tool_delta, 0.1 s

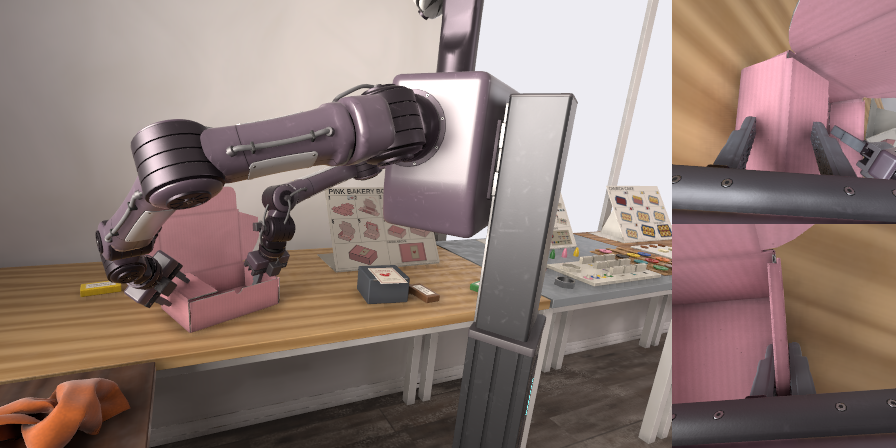R -196 435 1027, -31 89 33, 71 -2 71, 9. L -360 387 855, 12 61 78, 49 -72 49, 54. Base. Camera 1261, 1 23 97, 100 -6 0

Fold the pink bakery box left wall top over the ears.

R498501508498505499498 L500499501500500500499 B500500500
